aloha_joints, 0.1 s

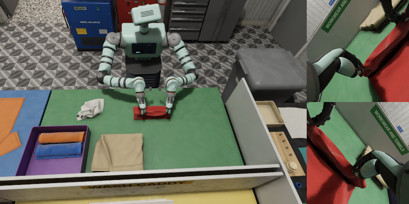R joints 77 32 -50 94 61 -102 92, 628 -30 882, 14 0 -99, 99 9 14, 0, tips 14 35 103, 18 47 105, 4 48 104. L joints 62 39 -32 101 62 -100 73, 631 138 881, 13 0 -99, -98 13 -13, 0, tips 14 -34 103, 18 -46 104, 4 -46 104. Torso joints 162. Base. Camera 1300 -66 1953, -57 9 -81, 8 100 5
[1.088, 0.689, -0.559, 1.761, 1.079, -1.746, 1.275, 0.00, 0.014, -0.034, 0.103, 0.018, -0.046, 0.104, 0.004, -0.046, 0.104, 1.341, 0.550, -0.871, 1.633, 1.065, -1.772, 1.599, 0.00, 0.014, 0.035, 0.103, 0.018, 0.047, 0.105, 0.004, 0.048, 0.104, 0.162, 0.000, 0.000, 0.000]

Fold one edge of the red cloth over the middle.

[1.046, 0.717, -0.575, 1.854, 1.018, -1.730, 1.318, 0.00, 0.013, -0.040, 0.101, 0.017, -0.042, 0.103, 0.004, -0.044, 0.104, 1.307, 0.564, -0.890, 1.723, 0.999, -1.800, 1.658, 0.00, 0.014, 0.041, 0.101, 0.017, 0.043, 0.103, 0.004, 0.047, 0.104, 0.161, 0.000, 0.000, 0.000]
